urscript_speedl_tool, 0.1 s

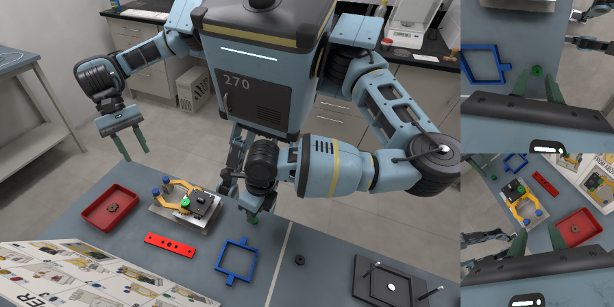R -256 461 474, 40 79 -46, -75 0 -66, 42. L 71 575 356, 0 100 0, 55 0 83, 34. Base. Camera 618, 0 70 72, 100 -1 0

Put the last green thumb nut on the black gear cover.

speedl(in_tool([0.000, 0.000, 0.000, 0.00, 0.00, 0.00]), a=5) # right
rq_move(157) # right
speedl(in_tool([-0.001, 0.002, 0.066, 0.00, 0.00, 0.00]), a=5) # left
rq_move(179) # left
set_base([0.000, 0.000, 0.00])
